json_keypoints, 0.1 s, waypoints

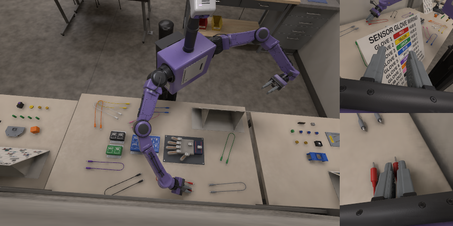R 637 -429 825, 64 46 -62, 58 -81 0, 10. L 499 343 1121, -15 -96 -24, -99 15 0, 38. Base. Camera 554 -604 1960, -33 34 -88, 63 77 6
{"right": {"points": [560.1, -483.6, 899.0, 628.2, -416.3, 825.0, 645.8, -440.9, 825.1]}, "left": {"points": [516.7, 458.5, 1150.2, 470.3, 347.9, 1121.2, 527.3, 339.0, 1121.4]}, "base": [0.0, 0.0, 0.000]}

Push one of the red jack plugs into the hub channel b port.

{"right": {"points": [560.1, -482.9, 934.0, 631.0, -419.6, 860.0, 642.7, -435.8, 860.0]}, "left": {"points": [515.6, 459.3, 1150.8, 469.5, 348.7, 1121.0, 526.5, 339.9, 1121.2]}, "base": [0.1, 0.0, 0.000]}
